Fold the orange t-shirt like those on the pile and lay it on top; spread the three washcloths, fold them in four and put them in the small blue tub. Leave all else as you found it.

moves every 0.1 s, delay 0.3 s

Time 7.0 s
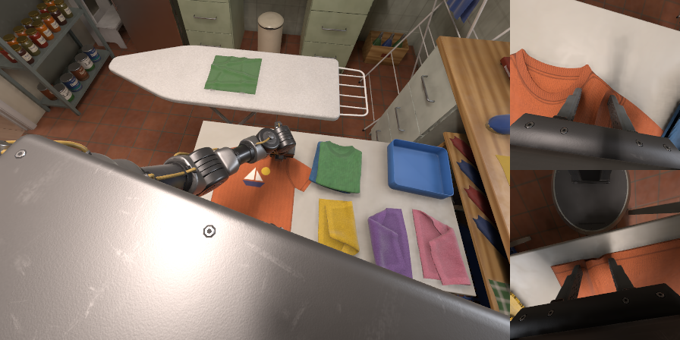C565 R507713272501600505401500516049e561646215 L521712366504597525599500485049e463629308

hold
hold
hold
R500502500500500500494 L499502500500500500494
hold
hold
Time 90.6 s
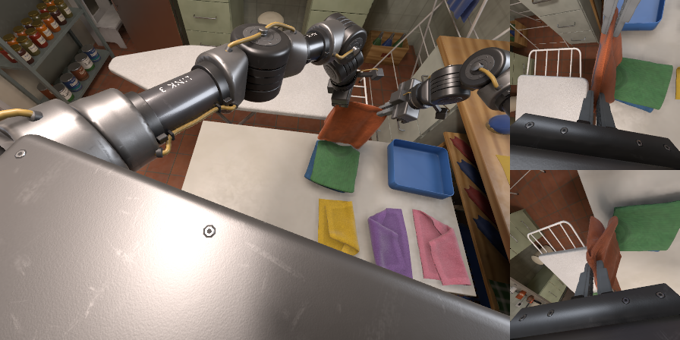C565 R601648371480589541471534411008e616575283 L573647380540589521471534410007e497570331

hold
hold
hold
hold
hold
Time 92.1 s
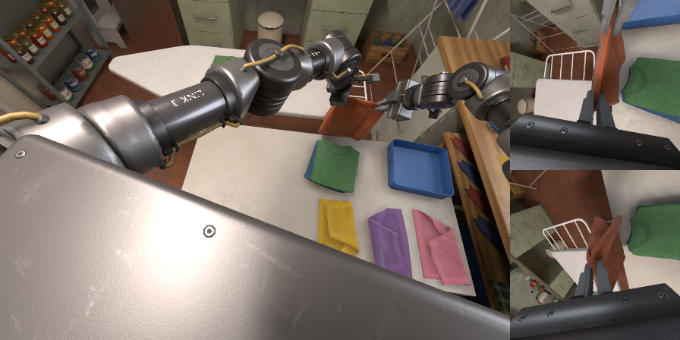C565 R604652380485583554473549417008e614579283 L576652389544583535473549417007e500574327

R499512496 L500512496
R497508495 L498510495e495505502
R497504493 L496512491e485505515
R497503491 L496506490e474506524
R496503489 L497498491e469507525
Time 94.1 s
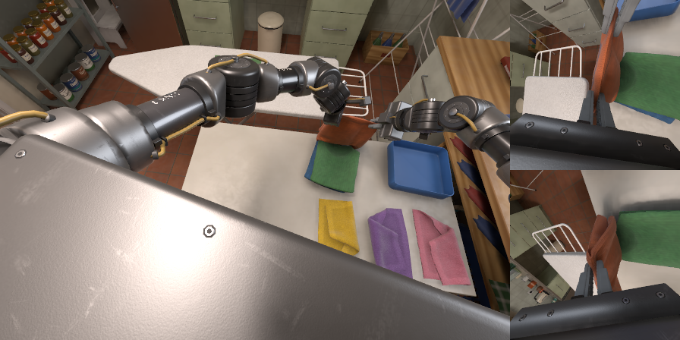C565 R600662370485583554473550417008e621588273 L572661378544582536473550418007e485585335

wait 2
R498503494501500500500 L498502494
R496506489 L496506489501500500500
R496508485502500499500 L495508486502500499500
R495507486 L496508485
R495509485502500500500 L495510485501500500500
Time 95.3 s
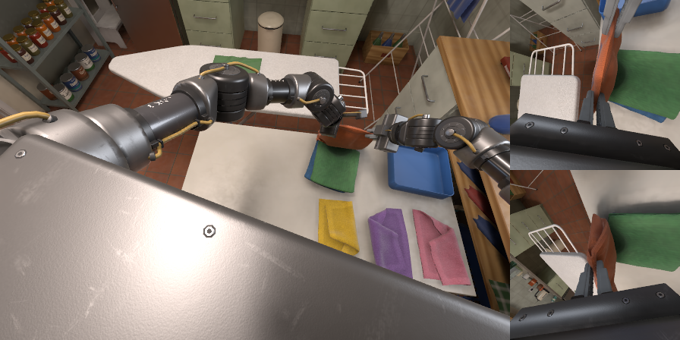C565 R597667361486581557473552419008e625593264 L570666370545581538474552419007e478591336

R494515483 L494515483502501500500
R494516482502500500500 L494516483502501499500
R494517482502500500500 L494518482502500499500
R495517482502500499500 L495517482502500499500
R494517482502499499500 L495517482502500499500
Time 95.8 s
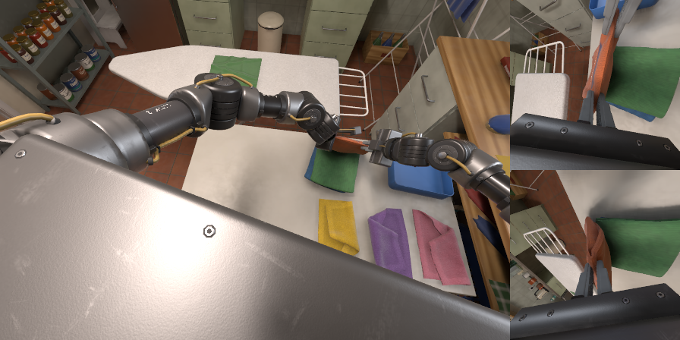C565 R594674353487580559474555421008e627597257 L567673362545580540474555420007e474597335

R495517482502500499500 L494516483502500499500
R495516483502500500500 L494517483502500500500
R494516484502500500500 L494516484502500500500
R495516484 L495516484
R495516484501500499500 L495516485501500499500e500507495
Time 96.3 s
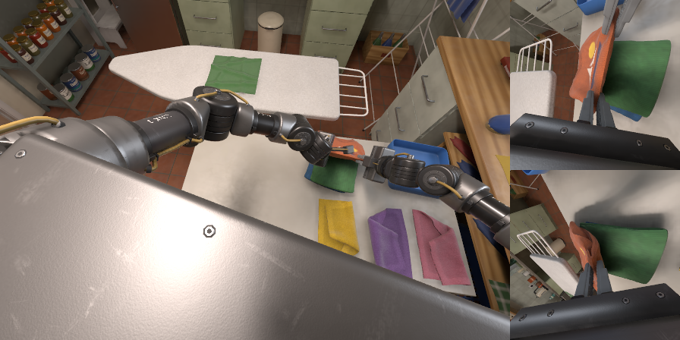C565 R592682344487578562475558422008e627603249 L564682353547578542475558422007e471603332

R495515485 L496515485501500499500
R495516485501500500500 L495515485501500500500
R496515486502500500500 L495515485501500500500
R495516485 L495515485502500500500
R495515486 L496515485
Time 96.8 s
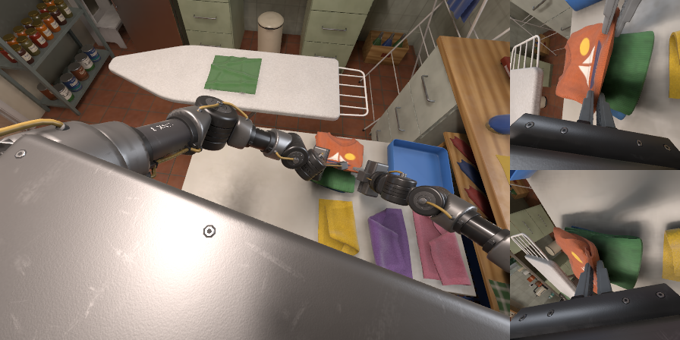C565 R589691336488577563475559423008e626608243 L561690345547576544476560423007e470608328

R495515487501500499500 L496515486501500499500
R497509492 L497510492501500499500
hold
R500500499
R500501499
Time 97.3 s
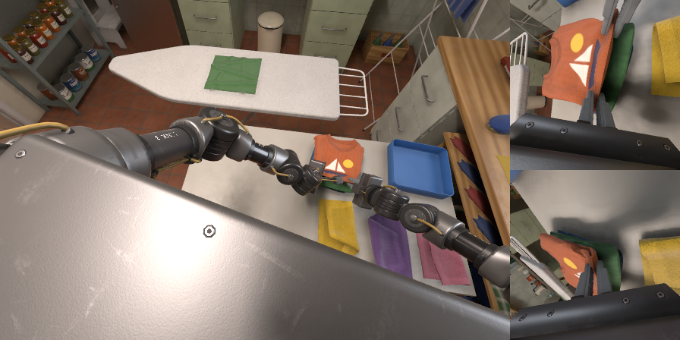C565 R586699329488575565476561425008e624613238 L559698338547575546476561425007e470613324

hold
hold
hold
hold
hold
hold
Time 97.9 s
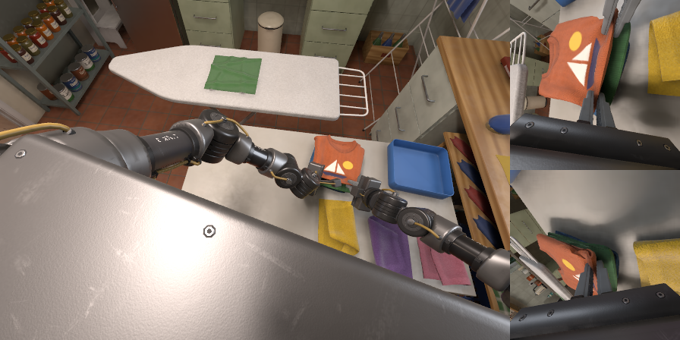C565 R586700328489575565476562425009e624614237 L559699337548575546476562425007e470613323

hold
R500500497 L500500498
R500500495 L500500496
R499500494 L499500494
R499500495500500501504 L499500494500500500505
R499500495 L499500495
R499499496500500500516 L499499495500500500517
R498498496 L499498496
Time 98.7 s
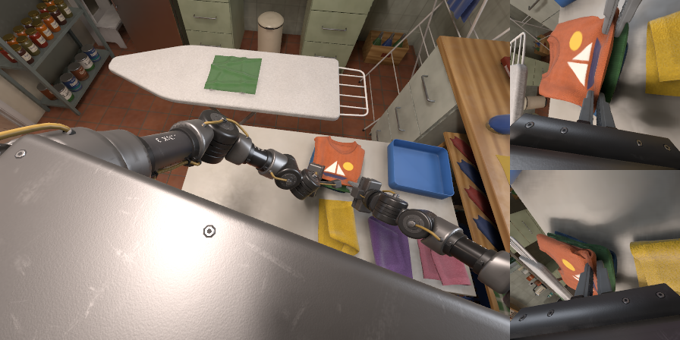C565 R586700326489575565476561425009e625613235 L559699335548575546476562425007e470614323

R498499494 L499498496
R498497494 L498497494
R498497492500500500504 L497497491500500500504
R496497489 L496497489
R495496487e505497493 L496496487
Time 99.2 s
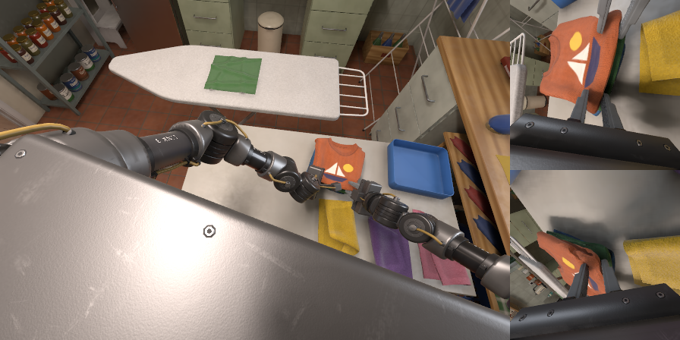C565 R585699324488575565476561425025e625613234 L558699333548575546476562425024e470614323

R495496486e505496493 L496495486
R497495487500501500504 L496495486499500500504
R497494487497503501500 L495494488497497501500
R499492487495505502500 L494492489494494501503
R501488488494507503500 L492490490493493502500
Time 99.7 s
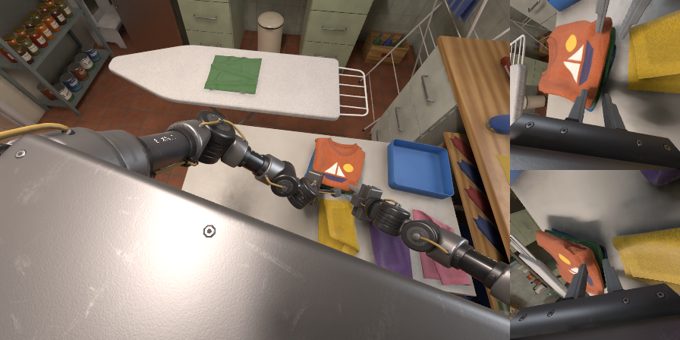C565 R584697319488575565476561425029e628612231 L556697327548575546476562425028e468614324

R502486487493507503505 L490487491493493502500e488508497
R503484488493507503500 L489484491493493502500e487509496
R505483487493507503503 L488482492493493501505
R506480487493507503500 L488480492493493501500
R507480488494507503500 L487480494493493501500
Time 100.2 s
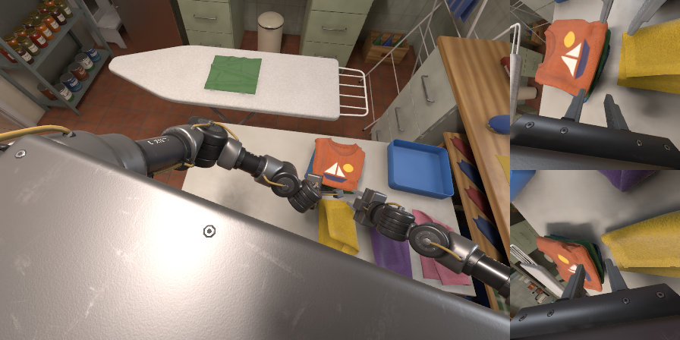C565 R583692312491580560466554423038e631609227 L553692322542580543482554418035e463618322

R504487491496504502500 L491487496496495501500
L496496499
R500500500499500500500
hold
hold
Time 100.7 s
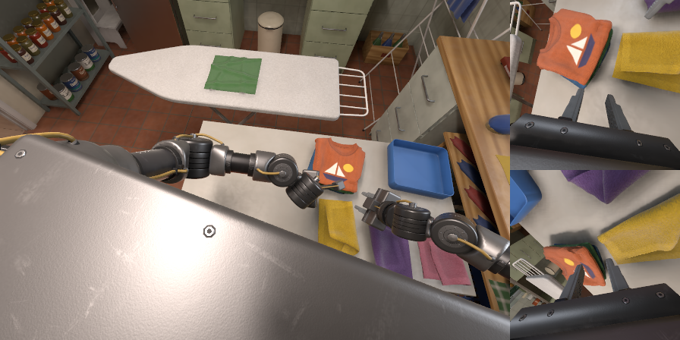C565 R586684306494585552455544422041e636603226 L547683318536585538491544411040e455625316

hold
hold
R495500495497504501500 L505502494496501500500
R491500490494508502500 L511504490492501501500
R489501487492510502500 L514505487491501501500
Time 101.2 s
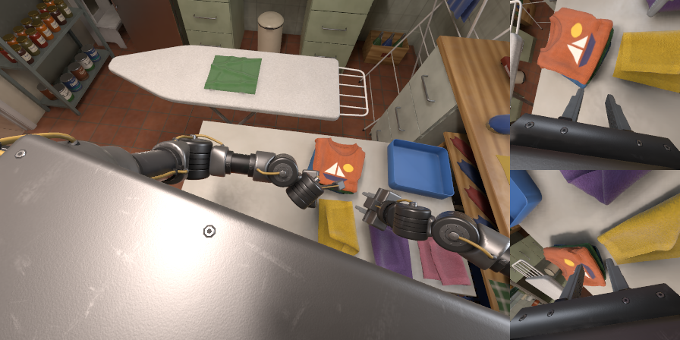C565 R586684305494586551455544422041e636602226 L547683318535585538491544411040e455625316

R490502485492510502497 L513505488491501501500
R489502485492510503500 L512506488491501501500
R489502485492510503500 L512506489491501501500
R490503485492510502500 L511507491491501501500
R489504485492510502500 L511506492491501501497
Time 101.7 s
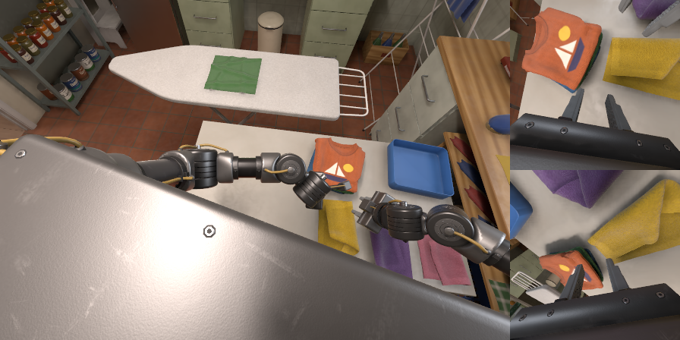C565 R582684301497590544444535425039e634604230 L551685314535590528489533406040e460629309

R490504484492510502500 L510507493491501501500
R490504483492510502500 L508507494492501501500
R489504483492510502500 L507507494491501501500
R489505482492510502500e491504514 L506508495491501501500
R489506482494513503500e491505510 L506508497491501501500
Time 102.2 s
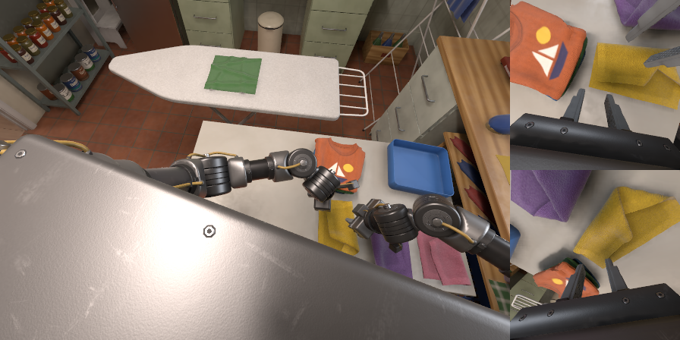C565 R577685293499595531430522432038e630607236 L557689309533594512487517402037e468629304

R489507481495517503500e491508506 L505508498492501501500
R488508480496519503500e491507507 L504508498495501501500
R489509480496519502500e492503509 L502508500
R489511479496519502500e493502509 L502509500
R488513479496519502500e493504507 L502509500
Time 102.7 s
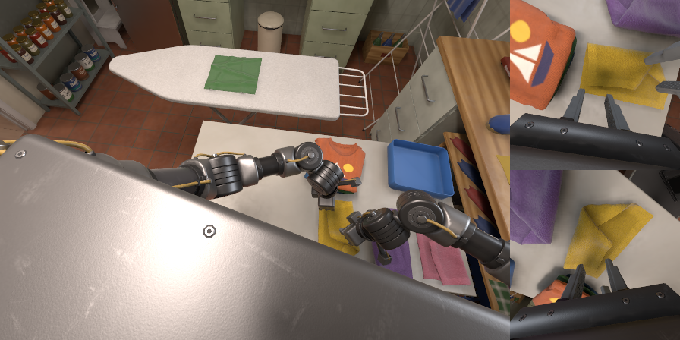C565 R571688283501598520416511448038e626610241 L561693307531595497485502401037e474627303

R489514478496519503500e493507500 L502510500
R489515477496519503500 L503511501
R489516476496519503500 L502512502
R488516476496519502500 L502511502
R488517476496519502500 L501511503
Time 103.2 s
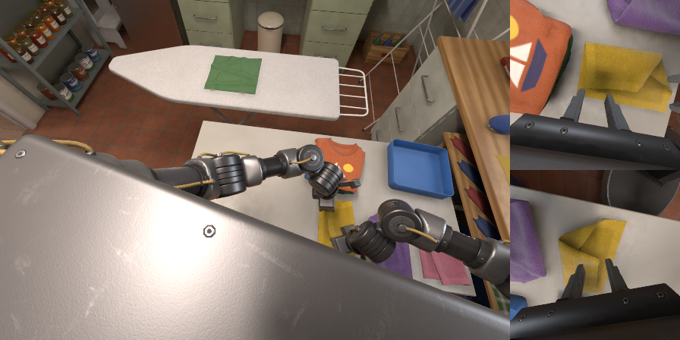C565 R565694273502599513402505478038e622613244 L562698307531595495484500401037e476626303

R488516478496518502500 L501511504
R493511486498511502500 L500507503
hold
R500500499
R500499500500500500500
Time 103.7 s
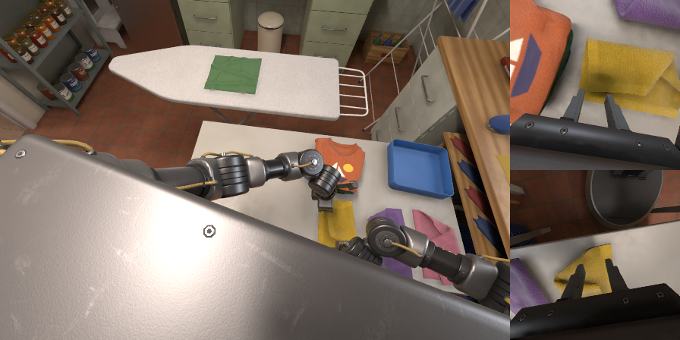C565 R559703260501600505401500514038e617621236 L563704308531595495484500401037e479625302

hold
L500500500
R499502500500500500497 L500502500
R498507501 L500505500
R497511501500500500496 L499508500
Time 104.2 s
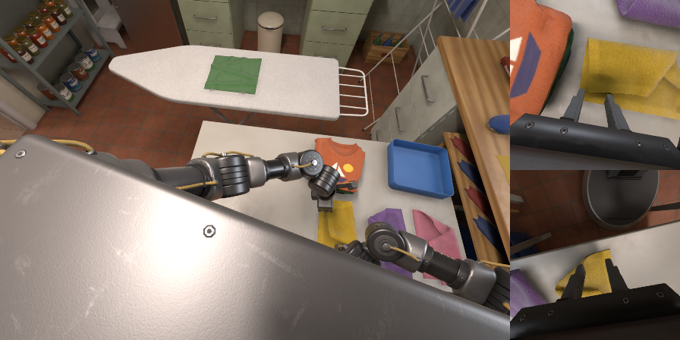C565 R559704259500600505401500516038e617621235 L563704308531595495484500401037e479625302

R497511502 L498509500
R497511502 L498509500
R497511502 L498508500
R498509501 L499507500
hold
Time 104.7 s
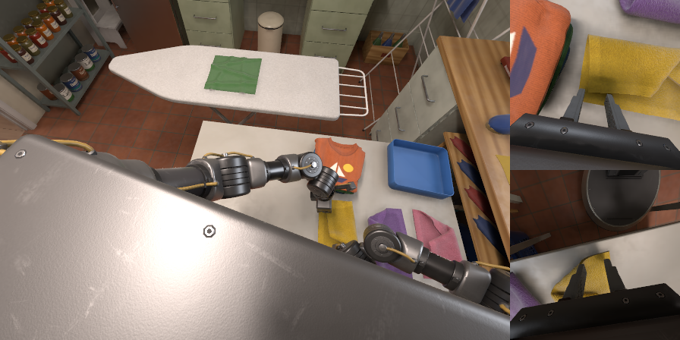C565 R558707260500600505401500516034e616622235 L562707308531595495484500401037e479625302

hold
hold
R499502500 L500502501
R499504500 L500504500
R500505500 L500505500
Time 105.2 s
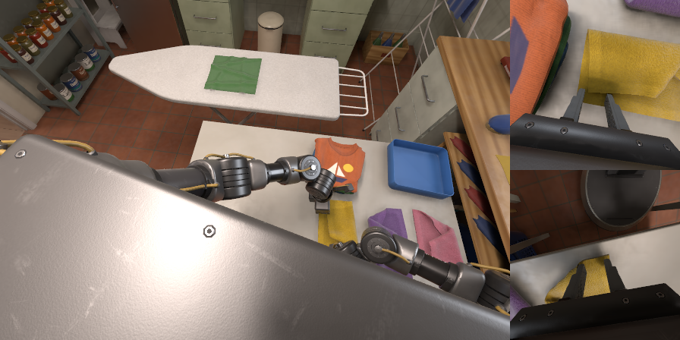C565 R557711260500600505401500516034e615623234 L562710308531595495484500401037e480625301

R500505500500500500497 L500505500
R500504499500500500496 L500503500500500500497
R500503500500500500509
hold
hold
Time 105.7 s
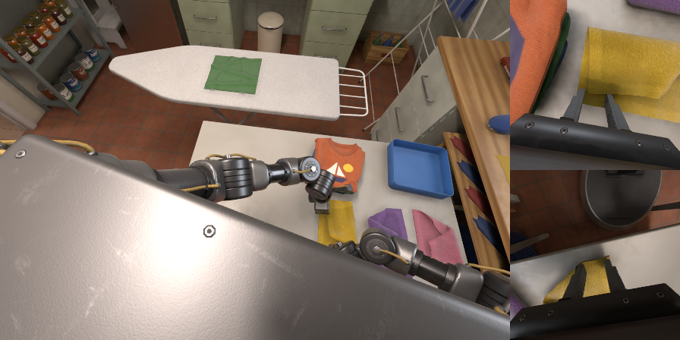C565 R557712261501600505401500516031e615624234 L562712309531595495484500401037e481624301

R501503499
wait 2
R501503499500500500496 L499502499500500500497
R502503499500500500492 L499502498500500500492
L499502497
R502503499500500500496 L499502498500500501496
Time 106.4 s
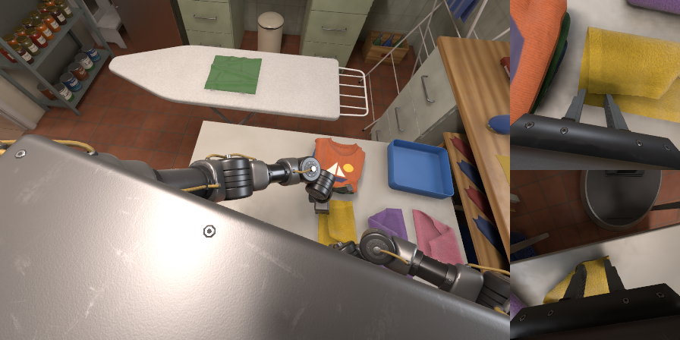C565 R557712261500600505401500516032e615624234 L563712309531595495484500401034e481624301

L499502497
R501503499499500500496 L499502497499500500496
R502503499 L499502497
R501503499500500500496 L499502497500500500495
R502503499 L499502497
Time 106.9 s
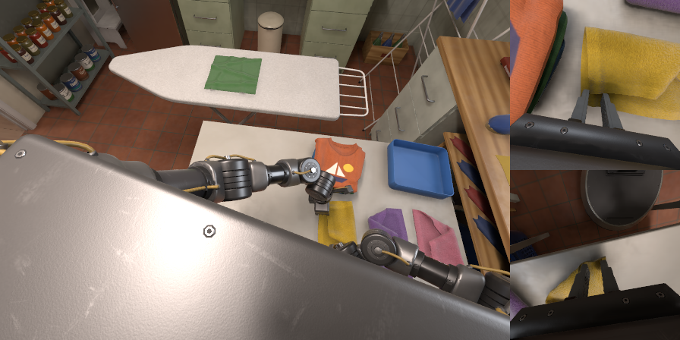C565 R558712260501600506401500516019e615623233 L562712307531595495484500401019e480625300

R502503499500500501493 L499502497500500501493
R502503499499500501493 L499502497499500501493
L499502497
R501503500e501498503 L499502497500500500500
R502503499
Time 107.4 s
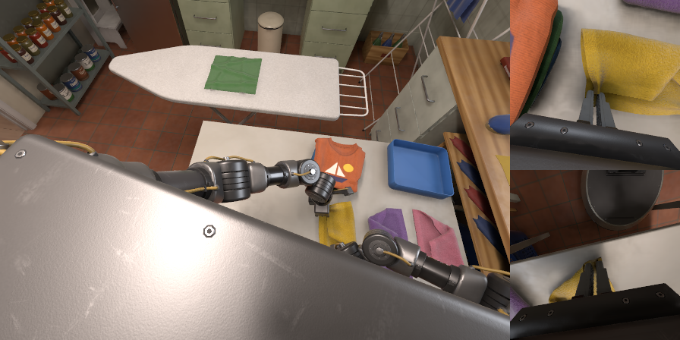C565 R558712260500600506401500516007e616623233 L562712306531595495484500401007e480626300

L499502498
hold
hold
hold
R499496501501500499500 L497495500
R498490502502500499500 L496489501
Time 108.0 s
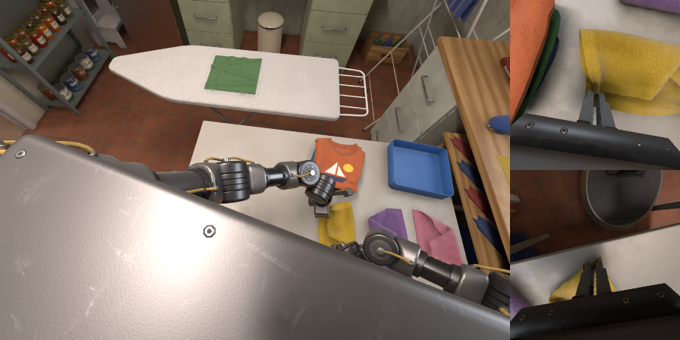C565 R559712260500600505401499516006e616622234 L562712305531595495484500401007e479626299

R496485503503500499500 L496485503
R495484503503500499500 L496485503
R495483503503500500500 L495485503
R495484503503500500500 L495485503
R496484503503500499500 L496485503
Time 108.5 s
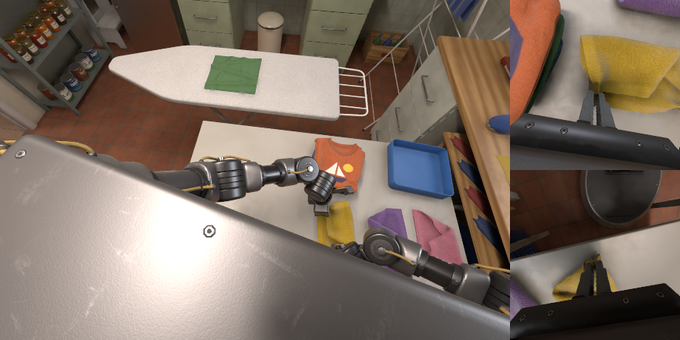C565 R557708261501600508401500516006e616622234 L560707306531595495484500401007e476627300

R496485503503500499500 L497486503
R497491502 L498491502
hold
R500500500
L500500499
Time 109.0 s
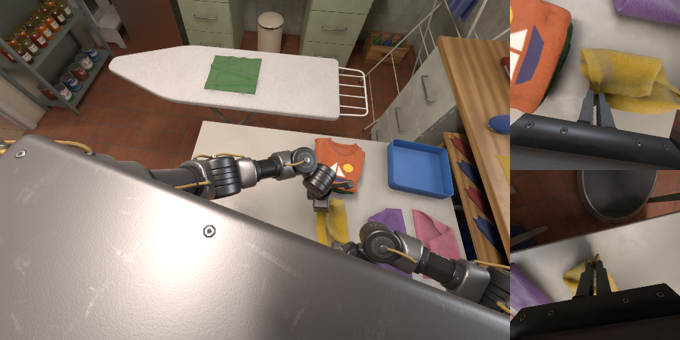C565 R555700262502599514401500516006e615622236 L558700307531595495484500401007e473628302

hold
hold
hold
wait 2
L500501500
hold
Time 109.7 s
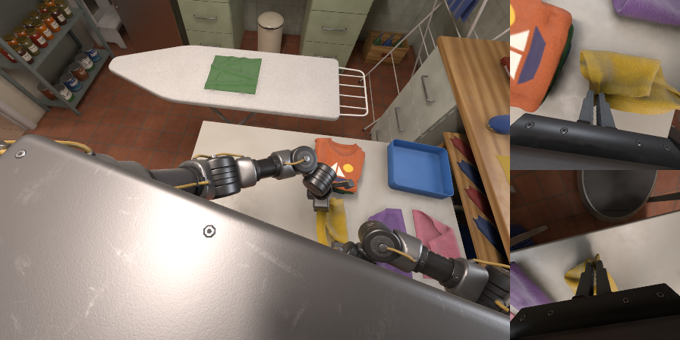C565 R555700263502599514401500516006e615622236 L558699307531595495484500401007e473628303

hold
hold
Le501496507
Le503489517
Le504484522
Le505482523
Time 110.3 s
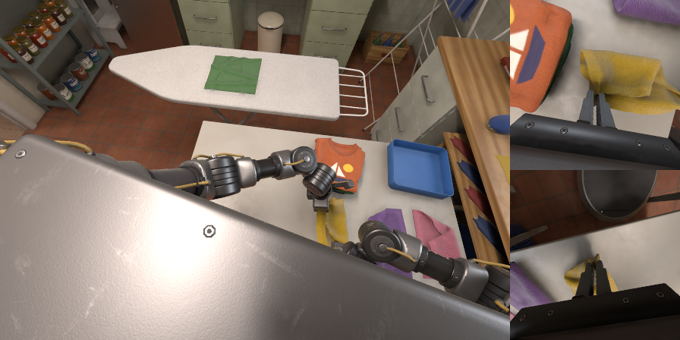C565 R555700263502599514401500516006e615623236 L558700307531595495484500401007e473628303

Le507481522
Le508480521
Le509479519
Le510479517
Le511478516
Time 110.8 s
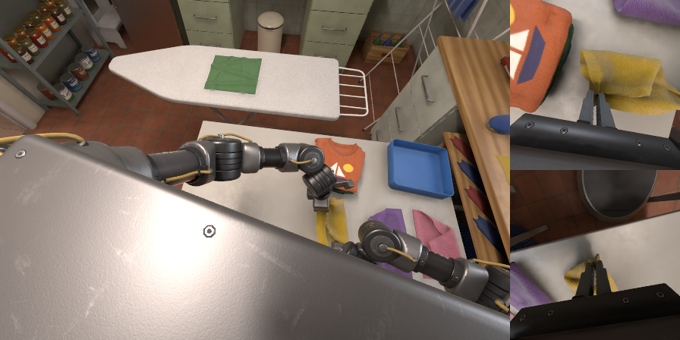C565 R555700262502599514401500516006e615623236 L558700307531595495484500401007e475620312

Le512477514
L500499500e513477512
Le514476511
R499492502502498501500 L497491503501498500500e508478513
R498479506505495502500e509491504 L492479509504495501500e498480517
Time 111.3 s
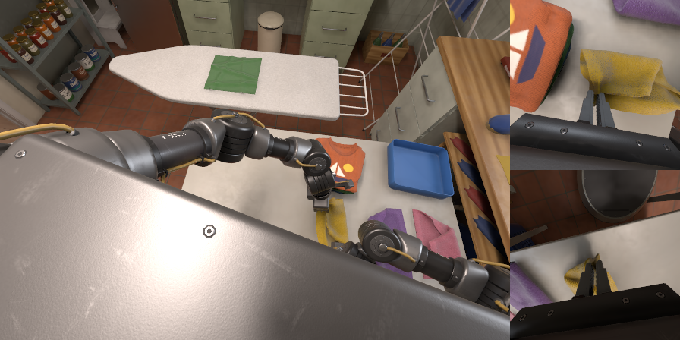C565 R555700263502599514401500516006e615623237 L558700307531595495484500401007e480609321

R498470510508493503500e511487508 L487470513505493501500e491483519
R497468513509492503500e513483514 L485468514506492501500e490484517
R496469513508492503500e512483515 L485469514506491502500
R496471513508493503500e510484510 L485471513506492502500
R496472514508493503500e509489503 L484473513506492502500
